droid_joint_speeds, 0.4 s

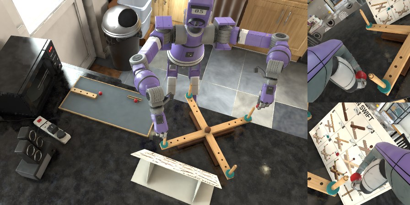R joints 118 31 -74 54 76 -72 10, 698 -216 217, -1 0 -100, 98 20 -1, 7, tips 15 32 124, 16 63 125, 6 45 63, -11 43 56. L joints 133 68 -94 100 87 -69 21, 538 311 217, 0 0 -100, -98 21 0, 7, tips 15 -31 124, 15 -62 126, 7 -45 62, -10 -43 56. Torso joints 461. Base. Camera 1283 -277 1345, -57 2 -82, 2 100 1

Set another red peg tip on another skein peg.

[-0.02, 0.01, 0.00, 0.10, -0.04, 0.01, 0.10, 1.00, 0.000, 0.000, 0.000, 0.000, 0.000, 0.000, 0.000, 0.000, 0.000, 0.000, 0.000, 0.000, -0.01, -0.01, 0.01, 0.08, -0.04, 0.00, 0.09, 1.00, 0.000, 0.000, 0.000, 0.000, 0.000, 0.000, 0.000, 0.000, 0.000, 0.000, 0.000, 0.000, 0.000, 0.000, 0.000, 0.000]
